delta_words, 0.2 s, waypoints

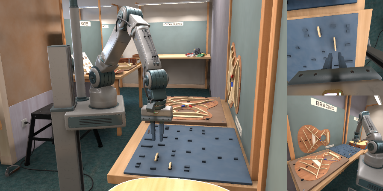R 42 394 930, 0 100 1, -98 0 21, 18. Base. Camera 482, -1 24 97, 100 3 0

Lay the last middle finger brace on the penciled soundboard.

R left 1 down 3 near 2
